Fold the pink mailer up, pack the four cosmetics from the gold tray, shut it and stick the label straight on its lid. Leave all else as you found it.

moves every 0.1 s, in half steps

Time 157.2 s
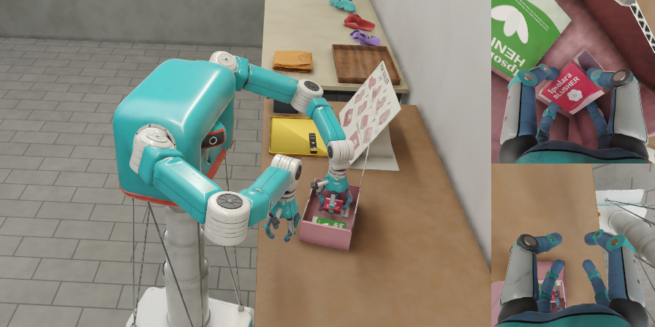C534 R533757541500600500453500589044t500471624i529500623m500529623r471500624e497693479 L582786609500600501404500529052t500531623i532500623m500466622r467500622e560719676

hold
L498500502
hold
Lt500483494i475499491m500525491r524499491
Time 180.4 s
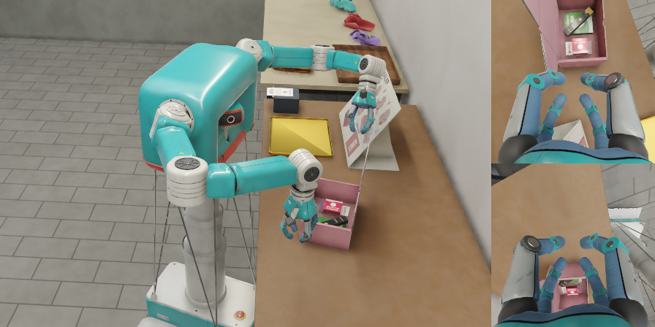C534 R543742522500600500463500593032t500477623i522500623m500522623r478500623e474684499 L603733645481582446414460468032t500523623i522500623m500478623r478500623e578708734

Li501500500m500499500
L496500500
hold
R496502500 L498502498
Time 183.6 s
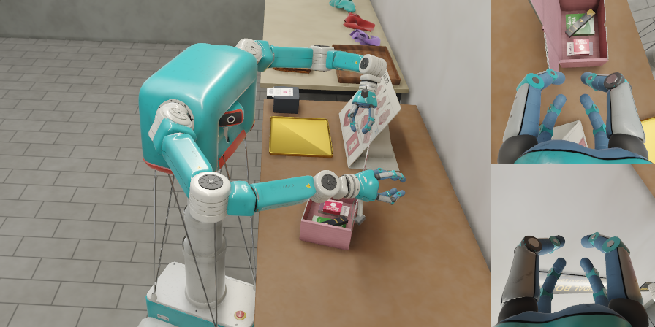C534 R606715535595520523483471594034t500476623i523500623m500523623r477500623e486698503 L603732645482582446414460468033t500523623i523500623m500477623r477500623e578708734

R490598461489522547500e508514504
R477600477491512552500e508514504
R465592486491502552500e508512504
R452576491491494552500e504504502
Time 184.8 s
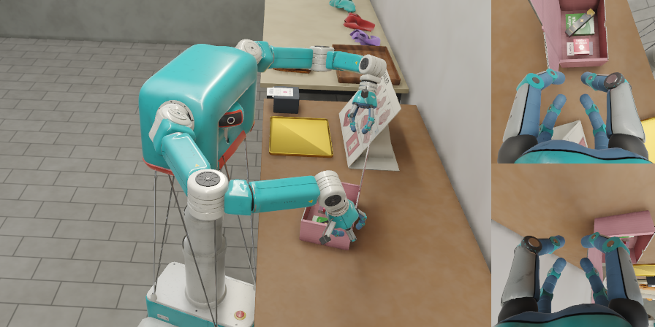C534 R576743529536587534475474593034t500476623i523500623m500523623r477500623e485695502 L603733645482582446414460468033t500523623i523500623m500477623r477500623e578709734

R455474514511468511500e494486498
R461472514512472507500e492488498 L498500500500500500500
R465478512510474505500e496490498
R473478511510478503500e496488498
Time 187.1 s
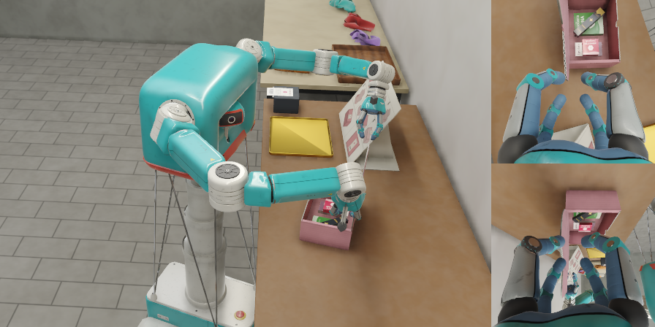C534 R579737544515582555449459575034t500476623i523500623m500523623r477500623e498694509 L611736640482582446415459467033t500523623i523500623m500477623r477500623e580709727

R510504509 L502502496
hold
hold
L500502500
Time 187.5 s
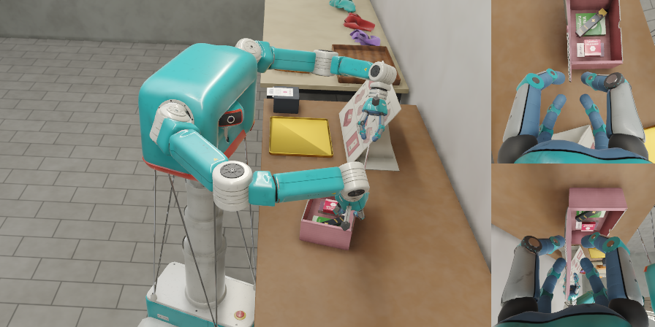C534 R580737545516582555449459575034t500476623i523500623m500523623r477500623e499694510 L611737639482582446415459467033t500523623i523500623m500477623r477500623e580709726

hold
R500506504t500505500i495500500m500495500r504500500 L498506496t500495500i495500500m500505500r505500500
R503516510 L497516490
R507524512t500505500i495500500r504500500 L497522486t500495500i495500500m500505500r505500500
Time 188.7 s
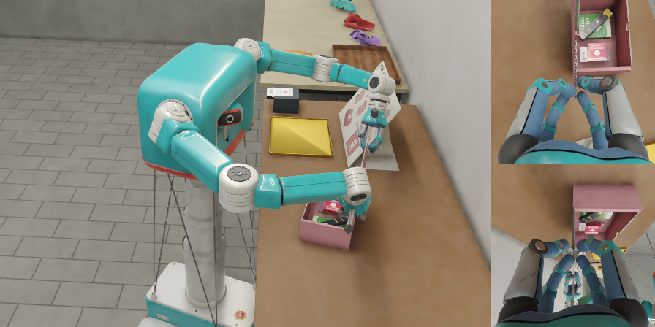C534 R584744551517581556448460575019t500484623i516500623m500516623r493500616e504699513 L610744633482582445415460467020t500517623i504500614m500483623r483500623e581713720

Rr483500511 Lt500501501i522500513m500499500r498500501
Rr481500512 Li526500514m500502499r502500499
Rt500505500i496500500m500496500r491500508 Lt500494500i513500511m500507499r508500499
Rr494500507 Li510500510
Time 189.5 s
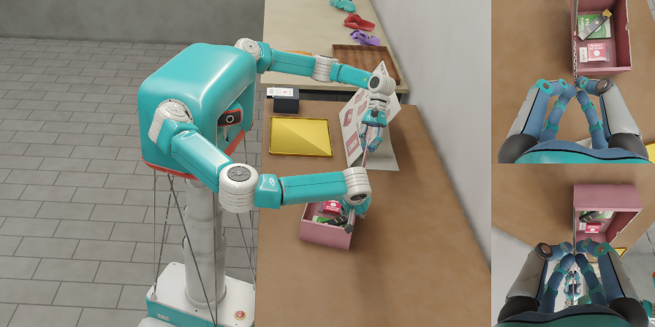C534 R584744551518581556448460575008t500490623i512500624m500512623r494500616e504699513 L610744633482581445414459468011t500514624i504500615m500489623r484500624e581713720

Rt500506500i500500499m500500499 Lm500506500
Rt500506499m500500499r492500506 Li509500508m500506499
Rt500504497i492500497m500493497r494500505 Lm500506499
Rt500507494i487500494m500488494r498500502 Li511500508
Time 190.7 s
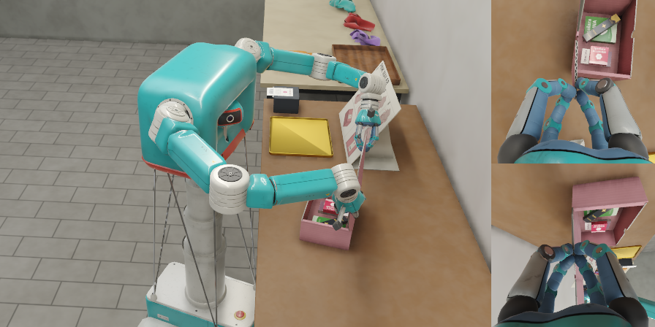C534 R581744552528582550464461584004t500492623i509500622m500509623r493500616e496696508 L606744634493581442422460452005t500512623i504500613m500494624r487500622e578714727

R475526521502548502500e463480478 L468522494502450502500
R481524521502548502500 L470520492502450502500
R479518523502548502500 L470516492500450500500
R479514525502550502500 L470512490500450500500
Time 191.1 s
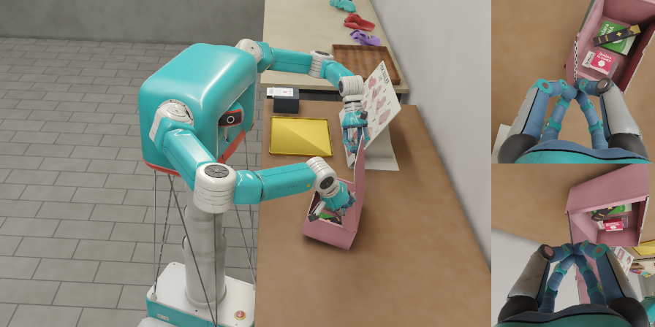C534 R576746556545581538496460592004t500492623i509500622m500509623r494500616e489691504 L601746633515582444445460427004t500512623i503500613m500494624r488500622e577714732

R482514527502550502500 L473512488500450502500
R486514529502548502500 L475512485500450502500
R488514529502548500500 L475512483500450500500
R492514530500548500500 L477512481500450500500
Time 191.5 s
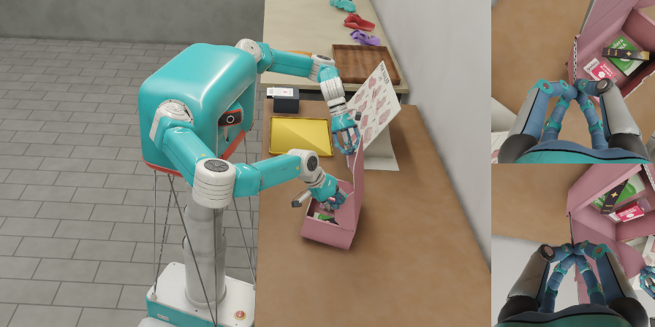C534 R573746561556581519529459587004t500492624i509500622m500509623r494500616e489689504 L595746631535581453475460412004t500511622i502500613m500494624r489500622e578717726

R496514530502550502500 L479512479498448500500
R498514530502550500500 L481512477498448502500
R500514530502550500500 L483512477500450502500
R502512530502550500500 L485510475500450500500e504506420
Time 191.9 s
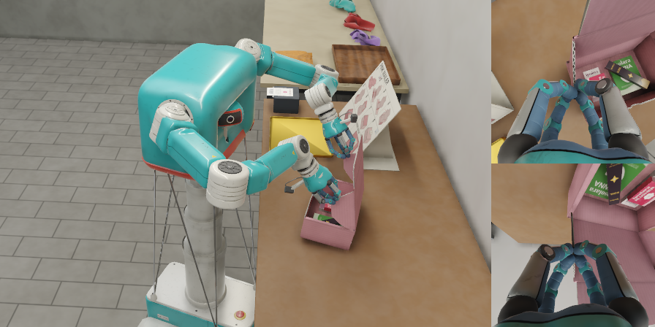C534 R572746566560580498558458570004t500492624i509500622m500509623r494500616e498692509 L591746627550580468509458410003t500511622i502500613m500494624r489500622e579722712

R506512528502550500500 L487510473500448500500e509484418
R509510527502550500500 L491508473500448500500e510468422
R497514522500538494500i488500494m500488494 L485514483496460496500e507468442
R479524517497518486500 L474522499493480488500t500494497i505499505m500516490r510499495e504478472
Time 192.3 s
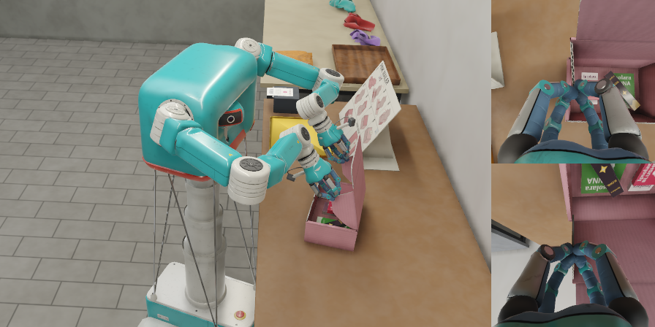C534 R573748571558579479577456547004t500492624i508500622m500509623r495500616e510696518 L589747622560579486539456419003t500510622i501500613m500494624r489500622e581717697

R467532512497506482500 L465530508493496482500i505499505r510499495e502490494
R467534510497502480500 L467532510493500482500i505499505r510499495e502492496
R469536508497500482500 L469534510493500484500t500496498i506499506m499514491r508499496e502492492
R471540508497500486500 L471536510493500486500t500495498i505499505m499515490r509499495e501494490
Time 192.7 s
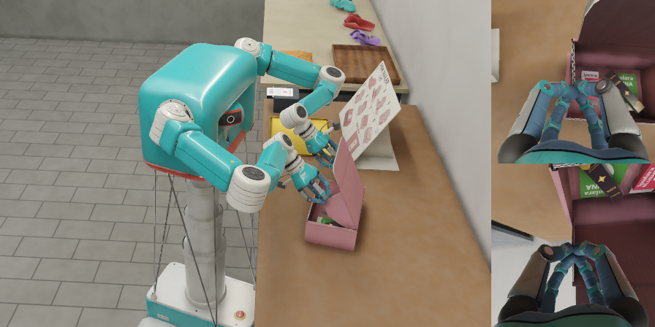C534 R566754573568569476571447547004t500491624i508500623m500509623r495500616e509703518 L582753624570569483533447422003t500510622i501500613m500494624r490500622e582714695

R474540507499500486500i490499493r500499501 L473538509495502488500t500498499i508499506m499512492r505499497e499496486
R476542507499498486500i490499494r500499501 L476540507495502490500i508499506m499513492r505498497e499496482
R482534505499498490500 L482532505494500492500i508498506m499513492r505498497e499498484
R490516503t500511493i492499495r501499500 L490516503i508498506m499513492r505498497
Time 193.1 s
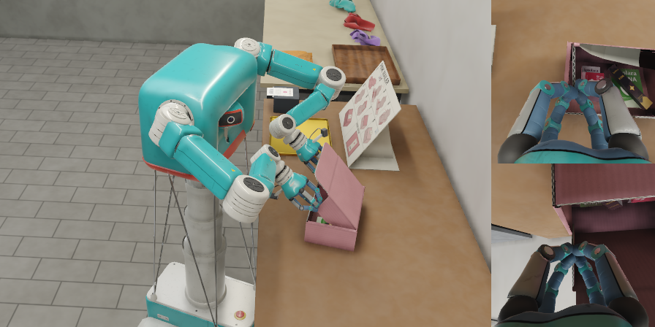C534 R562761575575562476565441548004t500491624i507500622m500509623r495500617e508711519 L578761625576562480528441424004t500510622i501500614m500493624r490500622e581714691

R496506502i492499495r501499500 Li507498505m499513492r505498497
Ri492498495 Li507498505m499513492r505498497
Rt500510495i494498497m500491495r499500502 Lt500497499i506498505m499515491r506498497
Rt500510494i493498496m500489494r500500501 Lt500496498i505498504m499516490r507498496
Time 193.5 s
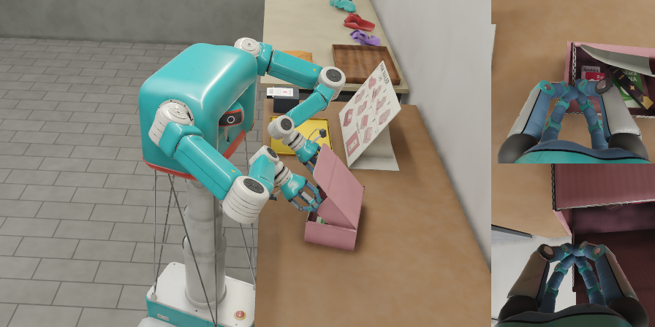C534 R561761575575561476564441548004t500492623i507500622m500509623r495500617e507712519 L577761626576562479528441425004t500510622i501500614m500493624r490500622e581714691

Rt500508495i494499497m500491495r501500500 Lt500495497i504498503m499517488r509497495
Rt500503498i498500499m500497498 Li503498503m499517488r509497495
R500502500t500499500i501500500m500501500r499500500 Lt500496498i503498503m499517489r508497496
Rt500498500i502500500m500502500r498500500 Li503498504m499517489r508497496
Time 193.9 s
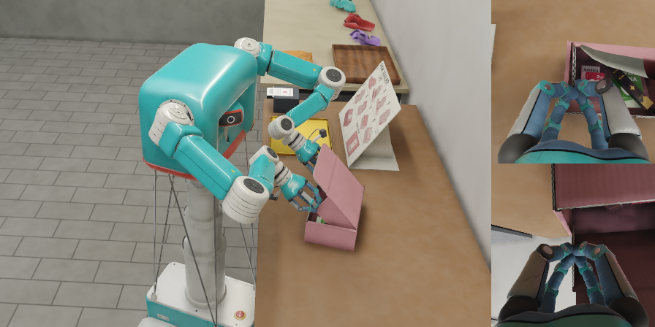C534 R561761575575562476564441548005t500491624i507500622m500509623r495500617e507712519 L577761626576562479528441425003t500510622i500500613m500493624r490500622e581714691

Rt500497500i504500500m500503500r496500500 Lt500499500i507498505m499514492r504497498
Rt500496500i505500500m500504500r495500501 Li507498505m499514492r504497498
Rt500485500i514500501m500513500r480500505 Li507498505m499514492r504497498
Rt500481499i516500501m500514500r471500506 Li506497504m499515491r505497497
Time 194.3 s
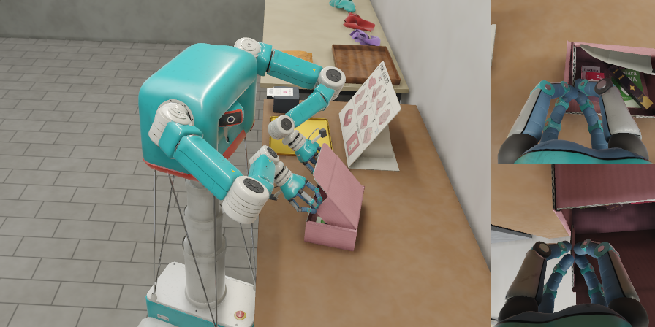C534 R561761575575562476565441548015t500485624i512500622m500514623r490500617e507712519 L577761626576562479528440425004t500511622i501500614m500493624r490500622e581714691

Rt500481498m500512500r468500505 Lt500497499i505497504m499516490r506497497
Rt500493499i508500501r481500503 Lt500496498i504497503m499517489r508497496
Rt500501500r498500501 Li503497503m499518488r508497496
Rt500505501r508500501 Li503497503m499518488r508497496
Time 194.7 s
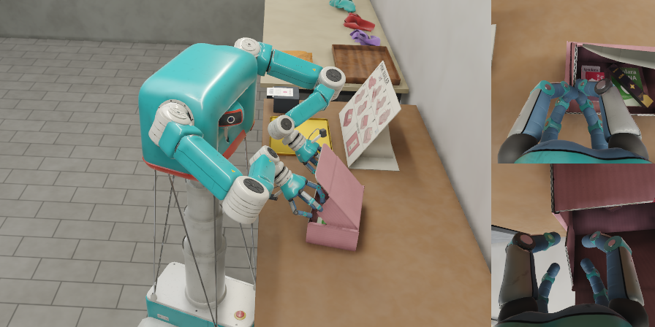C534 R561761575575562476565441548042t500470622i525500623m500525623r463500623e507712519 L577761626576562479528441425004t500510622i500500614m500493624r490500622e581714691

Rm500501500r511500500 Li503497503m498518488r508497496
R498500500i501500500 Li503497503m498518488r508497496
R496498502 Li503497503m498518488r508496496
R484490505 Li503497503m498518488r508496496
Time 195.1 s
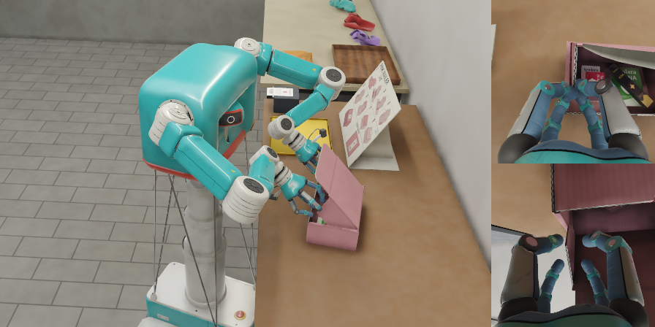C534 R561761575575562476565441548039t500474623i526500623m500526623r473500623e507711519 L577761626576562480528441425004t500510622i500500614m500493624r490500622e581714691

R472480506 Lt500497499i503497503m498518488r508496496
R466474498 Li503497503m498518488r508496496
R467472482e483476479 Li503497503m498518488r508496496
R470474460502500500500e464464464 Li503497503m498518488r507496496
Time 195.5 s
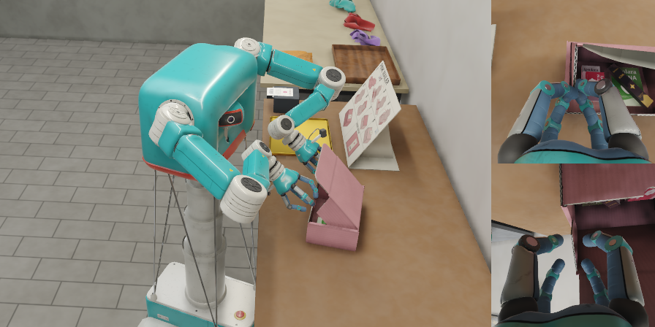C534 R555756574575562476564441548039t500474623i526500623m500526623r474500623e506709516 L577761626576562479528441425004t500510623i500500614m500493624r490500622e581714691

R477476447506500502500 Li503497503m498518488r507496496
R485478449518502505500 Li503497503m498518488r507496496
R490480461532502510500 Li503497503m498518488r507496496
R492478469549502515500 Li503497503m498518488r507496496
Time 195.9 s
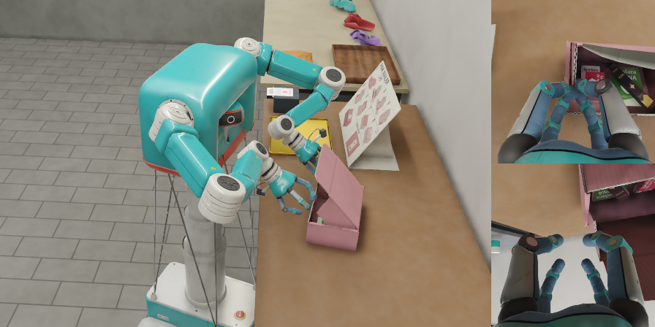C534 R551751564572568484568438539039t500474623i526500623m500526623r474500623e491700505 L577761626576562479528441425004t500510623i500500614m500493624r490500622e581714691

R493476474567502520500 Li503497503m498518488r507496496
R495476478575502520500e392440468 Li503497503m498519488r507496496e500500500
R499476484575502520500 Li503497502m498519487r507496496
R500478492567502518500 Li503497502m498519487r507496496
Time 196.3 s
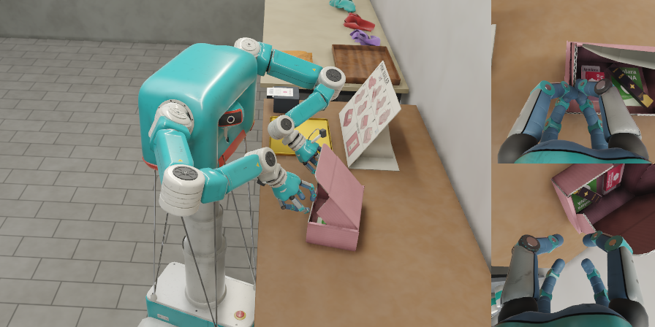C534 R550746560560577521578438504039t500474623i526500623m500526623r474500623e469688497 L577761626576562479528441425004t500510623i500500614m500493624r490500622e581714691

R502482494561502515500 Li503497502m498518487r507496496
R502484498559502515500e470502496 Li503497503m498518488r507496496
R504484502559502515500e476534495 Li505500505m498519488r508495496
R504486506559502517500e484554495 Lm498519488r508495496
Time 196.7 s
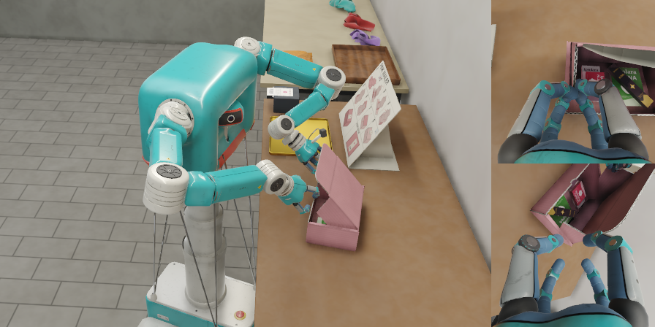C534 R551741560552567553585452476039t500474623i526500623m500526623r474500623e461689496 L577761626576562479528441425003t500510623i500500613m500493624r490500622e581713691

R503488510559500517500 Lt500496498m498519488r507495496
R505484516559500515500 Lm498519487r507495496
R507484520561502515500 Lm498519487r507495496
R507486522563502518500e502582508 Li505500504m498519487r508495496
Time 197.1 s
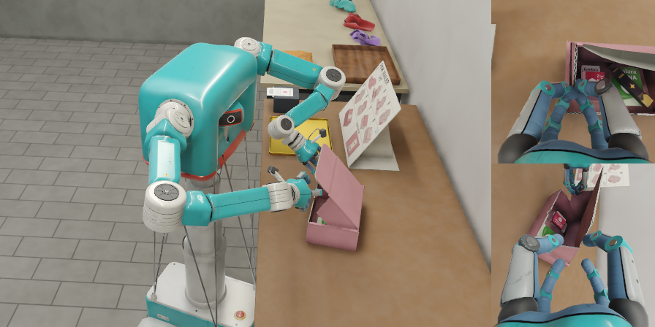C534 R552737563546543577589479459039t500474623i526500623m500526623r474500623e460702496 L577761626576562479528441425003t500510622i500500614m500493624r490500622e581714691

R507488522563502518500e499600516 Lm498519487r507495496
R503490516545502513500e497584518 Lt500497498m498519487r507495496
R500496506520500505500e497540510 Lm499519487r507495496
Lm499519487r507495496
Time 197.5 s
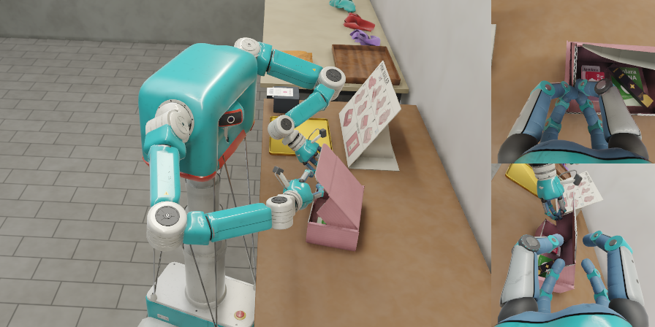C534 R553734566544520587589501455039t500474623i526500623m500526623r474500623e460718499 L577761626576562479528441425004t500510622i500500614m500493624r490500622e581714691

R500502502 Lm499519487r507495496
R500502502500500500500 Lm499519487r507495496
Li504499504m499519487r507495496
R500502502t500505500i495500500m500495500r504500500 Li504499504m499519487r507495496
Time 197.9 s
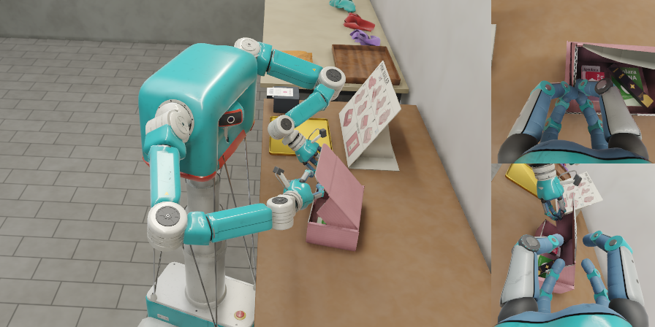C534 R553734567544520587589501455039t500474623i526500623m500526623r474500623e460718499 L577761626576562480528441425004t500510622i500500614m500493624r490500622e581714691

R510502503500498502500 Li504499503m499519487r507495496
R520504507502496502500t500505500r504500500e526514507 Li504499503m499519487r507495496
R521506511t500501500i499500500m500499500r501500500e526518509 Li504499503m499519487r507495496
R519506517500498500500t500509496i487500495m500487495r513500495e526518509 Li504499503m499519487r507495496
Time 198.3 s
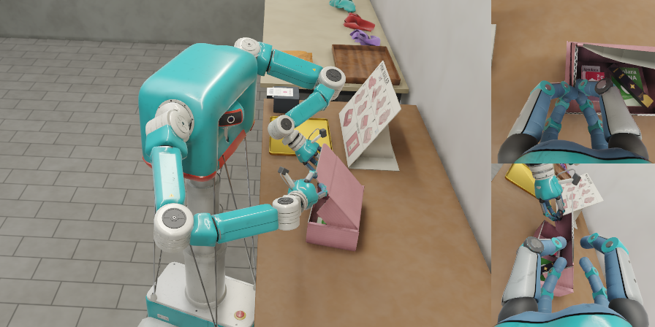C534 R557735568542520588590503457029t500479623i522500623m500522623r478500623e465720501 L577761626576562480528441425003t500510622i500500613m500493624r490500622e581714691

R517506523t500501500i498500500m500498500r503500500e524514509 Li504499503m499519487r507495496
R515506527t500509496i488500495m500488495r512500495 Li504499503m499519487r507495496
R513508527t500497502i503500502m500503502r496500502 Li504499503m499519487r507495496
R511508527i504500502m500504502 Li504499503m499519487r507495496
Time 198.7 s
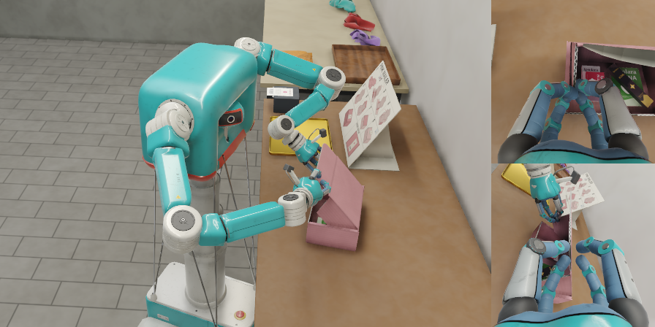C534 R560736573542520589590503457015t500485621i513500620m500513620r486500620e470723503 L577761626576562480528441425003t500510622i500500613m500494624r490500622e581714691

R511508527i506500503r494500503 Li503499503m499519487r507495496
R509506525 Li503498504r507495497
R505504514 Lt500497499i503498504r507495497
R500502504 Li503498503m499519487r507495496
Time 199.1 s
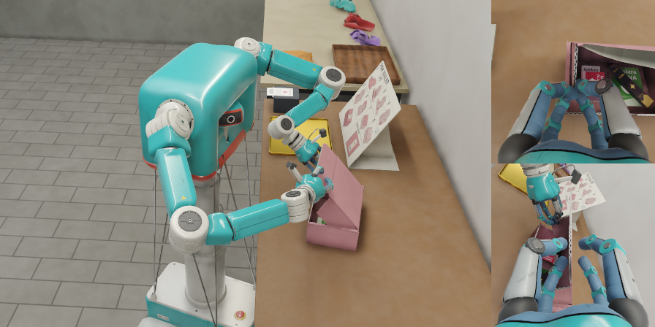C534 R562737578542520589590503457026t500481623i519500623m500519623r480500623e473724504 L577761626576562480528441425004t500511622i500500614m500494624r490500622e581714691

R498502500 Li503498503m499519487r507495496
Li503498503m499519487r507495496
Rt500505500i495500500m500495500r505500500 Li503498502m499519487r507495496
Li503498502m499519487r507495496
